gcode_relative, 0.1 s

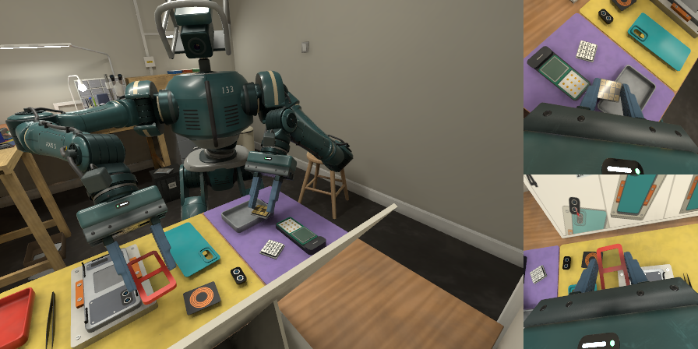R 656 -118 77, 59 32 -74, 47 -88 0, 47. L 478 86 46, 49 -38 -79, -62 -78 0, 37. Base. Camera 956 8 360, -89 15 -44, 20 98 -6

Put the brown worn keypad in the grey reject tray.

T1 G91 G1 X0.0 Y0.0 Z0.0 A0.0 B0.0 C0.0 S36.5
T2 G91 G1 X-7.4 Y-8.1 Z0.7 A-0.3 B0.4 C4.8 S27.4
